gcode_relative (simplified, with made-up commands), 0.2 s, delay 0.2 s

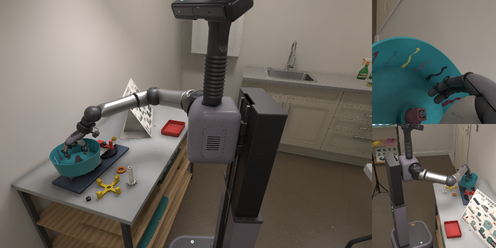R 613 -105 126, 0 0 -100, 90 43 0, 52, tips 12 7 104, 20 72 105, 5 71 105, -9 34 55. Base. Camera 136 623 688, 0 -88 -47, -100 -1 3

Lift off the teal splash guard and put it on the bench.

G91 G1 X-0.1 Y0.1 Z-1.2 A0.0 B0.0 C0.0 S51.9
